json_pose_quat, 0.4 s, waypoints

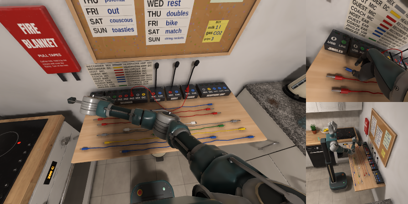R 545 230 986, 4 17 -99, 96 -27 0, 6, tips 15 32 124, 16 62 125, 6 43 74, -10 40 66, -21 39 60. Base. Head -7 52. Camera 129 -9 1546, 61 -7 -78, -12 -99 0
{"arm": {"position": [0.545, 0.230, 0.986], "rotation": [0.053, -0.795, -0.600, -0.068], "gripper": 0.006, "thumb": [0.015, 0.032, 0.124], "index": [0.016, 0.062, 0.125], "middle": [0.006, 0.043, 0.074], "ring": [-0.010, 0.040, 0.066], "little": [-0.021, 0.039, 0.060]}, "base": [0.000, 0.000, 0.000], "head": [-0.121, 0.900]}

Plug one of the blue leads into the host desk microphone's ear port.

{"arm": {"position": [0.549, 0.237, 0.939], "rotation": [0.053, -0.770, -0.632, -0.068], "little": [-0.021, 0.039, 0.059]}}
